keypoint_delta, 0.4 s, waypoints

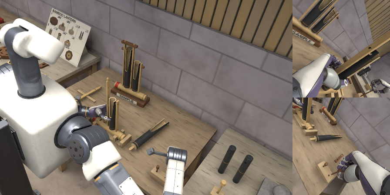R 200 971 682, 0 100 0, 22 0 98, 7, tips 12 35 125, 22 56 125, 5 58 125, -12 70 122, -28 71 109. L -83 992 980, 79 0 -61, -61 0 -79, 33, tips 16 -19 125, 21 -67 125, 3 -67 125, -12 -84 122, -27 -86 109. Base. Camera 1133, 7 65 76, 99 -10 0

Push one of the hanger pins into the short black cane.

R500496500502500507499500493t501507495i497502500m499493500l500500500 L500500500509501511491501488t501492499i500505499m500506499r500500500l500500500 B500500500
